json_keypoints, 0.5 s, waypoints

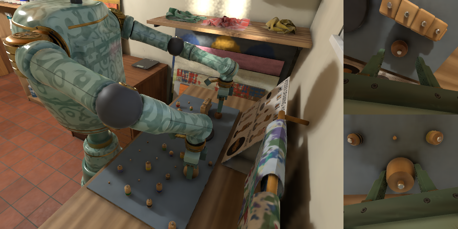R 484 -183 30, 0 0 -100, 9 100 0, 53. L 584 210 80, 0 0 -100, 9 100 0, 63. Base. Camera 483 -671 617, -14 81 -58, 98 19 4
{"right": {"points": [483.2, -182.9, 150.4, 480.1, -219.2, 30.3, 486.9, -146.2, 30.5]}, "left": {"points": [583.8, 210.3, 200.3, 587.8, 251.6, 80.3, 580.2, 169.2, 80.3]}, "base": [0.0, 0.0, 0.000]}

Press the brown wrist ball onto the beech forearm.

{"right": {"points": [483.7, -170.4, 175.6, 480.4, -201.7, 55.6, 487.4, -138.8, 55.7]}, "left": {"points": [584.0, 210.2, 200.1, 587.9, 251.5, 80.1, 580.4, 169.0, 80.1]}, "base": [0.1, -0.1, 0.000]}
